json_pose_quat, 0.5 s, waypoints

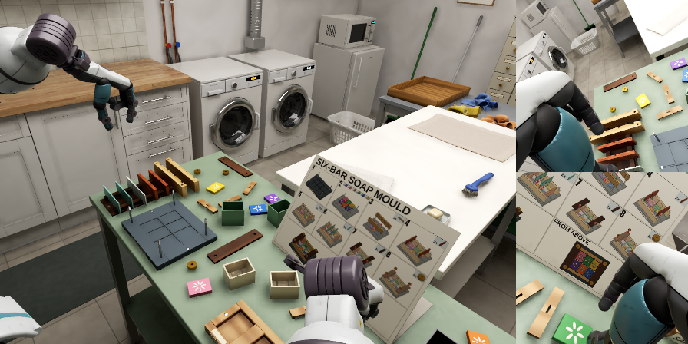R 610 -577 96, 1 -1 -100, 95 -32 1, 17, tips 21 32 153, 23 84 154, 9 54 93. L 644 155 346, 0 0 -100, -100 0 0, 27, tips 21 -25 153, 22 -91 155, 9 -54 93. Base. Camera 116 -647 728, 72 46 -52, 56 -83 4
{"right": {"position": [0.610, -0.577, 0.096], "rotation": [0.004, 0.812, 0.583, 0.001], "gripper": 0.017, "thumb": [0.021, 0.032, 0.153], "index": [0.023, 0.084, 0.154], "middle": [0.009, 0.054, 0.093]}, "left": {"position": [0.644, 0.155, 0.346], "rotation": [0.001, 0.707, -0.707, 0.000], "gripper": 0.027, "thumb": [0.021, -0.025, 0.153], "index": [0.022, -0.091, 0.155], "middle": [0.009, -0.054, 0.093]}, "base": [0.000, 0.000, 0.000]}

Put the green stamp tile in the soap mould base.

{"right": {"position": [0.616, -0.562, 0.037], "thumb": [0.021, 0.033, 0.153], "index": [0.022, 0.084, 0.154]}, "left": {"middle": [0.008, -0.054, 0.093]}}
